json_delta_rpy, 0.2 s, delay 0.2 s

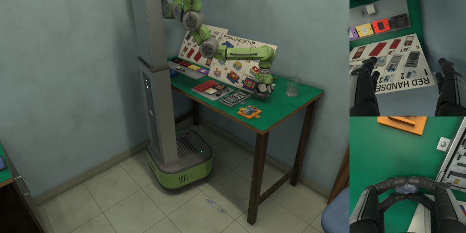R 358 -464 828, 0 0 -100, -47 88 0, 0, tips 18 -8 131, 18 5 132, -18 4 131, -18 -9 132. L 354 428 1087, 0 0 -100, 1 100 0, 126, tips 18 74 147, 18 -74 147, -18 -74 147, -18 74 147. Base. Camera -604 -1481 1585, 31 78 -54, 90 -42 -8

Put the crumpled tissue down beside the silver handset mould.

{"right": {"position": {"x": 0.3, "y": -0.4, "z": -6.8}}}
